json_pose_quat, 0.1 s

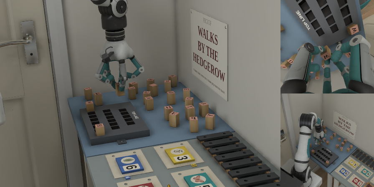R 543 214 83, 0 1 -100, 2 100 1, 16, tips 0 -23 146, 26 -9 108, 7 10 147, -7 10 146, -26 -8 108. Camera 107 -1126 559, 33 88 -34, 93 -37 -6
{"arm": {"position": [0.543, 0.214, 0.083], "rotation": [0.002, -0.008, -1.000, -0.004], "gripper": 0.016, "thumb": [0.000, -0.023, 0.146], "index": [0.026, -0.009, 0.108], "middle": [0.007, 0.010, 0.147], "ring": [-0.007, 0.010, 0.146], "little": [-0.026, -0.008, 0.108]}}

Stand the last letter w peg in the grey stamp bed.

{"arm": {"position": [0.538, 0.172, 0.083], "rotation": [0.001, -0.220, -0.976, -0.003], "gripper": 0.001, "thumb": [0.000, -0.014, 0.141], "middle": [0.004, 0.003, 0.144], "ring": [-0.005, 0.004, 0.143], "little": [-0.026, -0.008, 0.109]}}
